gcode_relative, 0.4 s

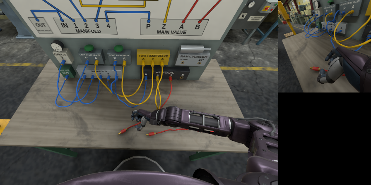R 319 32 885, -40 60 -69, 88 46 -11, 17, tips 14 18 91, 14 60 91, 5 37 62, -8 34 55, -18 33 51. Base. Head 2 56. Camera 121 0 1445, 56 2 -83, 3 -100 0

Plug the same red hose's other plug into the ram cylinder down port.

G91 G1 X8.8 Y32.4 Z-37.3 A-4.6 B-9.8 C10.1 S17.6
